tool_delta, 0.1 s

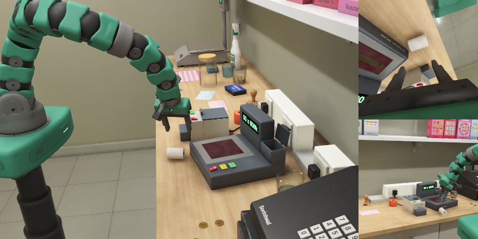R -42 519 1138, 11 94 33, -95 1 30, 67. Camera 628, -3 39 92, 100 7 0

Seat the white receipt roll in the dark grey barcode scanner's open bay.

R522506508495501491500
